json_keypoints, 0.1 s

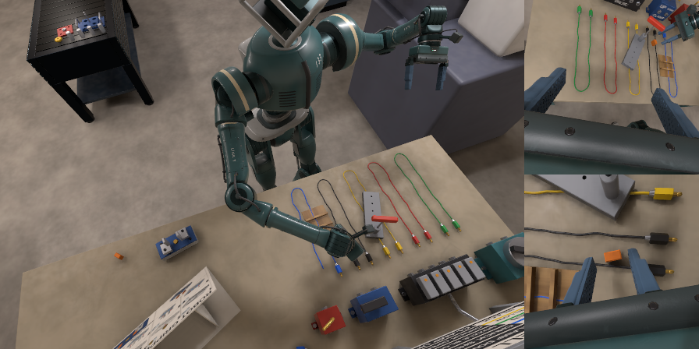R 568 -113 58, 0 49 -87, 100 3 1, 42. L 343 339 321, 58 -45 -68, -42 -88 23, 110. Base. Camera 667 -466 1025, -45 22 -87, 56 83 -7
{"right": {"points": [568.2, -172.1, 162.2, 537.0, -113.6, 57.5, 598.6, -112.0, 58.2]}, "left": {"points": [273.5, 393.3, 402.5, 315.8, 281.9, 336.0, 370.4, 396.2, 306.5]}, "base": [0.0, 0.0, 0.000]}

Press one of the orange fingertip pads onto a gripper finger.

{"right": {"points": [568.1, -171.2, 158.5, 537.0, -112.9, 53.7, 598.5, -111.3, 54.3]}, "left": {"points": [273.5, 393.4, 402.5, 315.8, 282.0, 336.0, 370.4, 396.2, 306.5]}, "base": [-0.2, -0.1, 0.000]}
